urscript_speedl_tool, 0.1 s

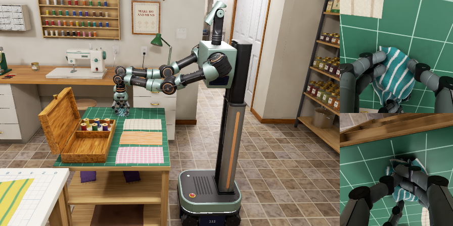R -316 688 1699, 0 98 -20, 100 -1 -7, 0, tips 0 1 143, 12 7 146, -12 13 145. L -293 702 1609, 0 100 2, -99 0 -16, 31, tips 0 25 146, 12 -24 147, -12 -23 147. Base. Camera 1582, 1 40 92, 100 -3 0

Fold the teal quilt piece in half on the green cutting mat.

speedl(in_tool([0.000, 0.000, 0.000, 0.00, 0.00, 0.00]), a=5) # right
rq_move(255) # right
set_thumb([0.000, 0.000, 0.000]) # right
set_index([0.000, 0.000, 0.000]) # right
set_middle([0.000, 0.000, 0.000]) # right
speedl(in_tool([0.001, 0.001, 0.020, 0.00, 0.00, 0.00]), a=5) # left
rq_move(193) # left
set_thumb([0.000, 0.000, 0.000]) # left
set_index([0.000, 0.000, 0.000]) # left
set_middle([0.000, 0.000, 0.000]) # left
set_base([0.000, 0.000, 0.00])
